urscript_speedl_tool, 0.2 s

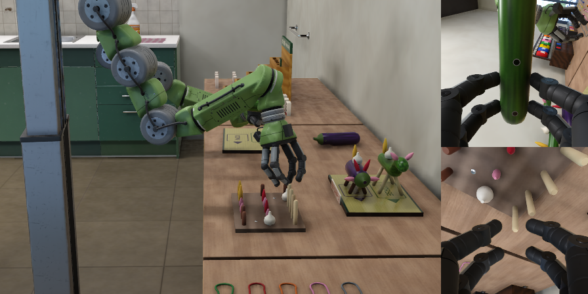R 170 520 1528, 22 93 -29, 80 0 61, 26, tips 18 -21 147, 18 21 147, -18 21 147, -18 -21 147. L 151 418 1905, 34 -29 -89, -6 94 -33, 28, tips 18 22 146, 18 -22 146, -18 -22 146, -18 22 146. Base. Camera 646, 0 27 96, 100 0 0

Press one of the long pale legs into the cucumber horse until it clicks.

speedl(in_tool([-0.031, -0.001, 0.018, 0.00, 0.00, 0.00]), a=5) # right
rq_move(201) # right
set_thumb([0.000, 0.000, 0.000]) # right
set_index([0.000, 0.000, 0.000]) # right
set_middle([0.000, 0.000, 0.000]) # right
set_ring([0.000, 0.000, 0.000]) # right
speedl(in_tool([0.000, 0.000, 0.000, 0.00, 0.00, 0.00]), a=5) # left
rq_move(227) # left
set_thumb([0.000, 0.000, 0.000]) # left
set_index([0.000, 0.000, 0.000]) # left
set_middle([0.000, 0.000, 0.000]) # left
set_ring([0.000, 0.000, 0.000]) # left
set_base([0.000, 0.000, 0.00])
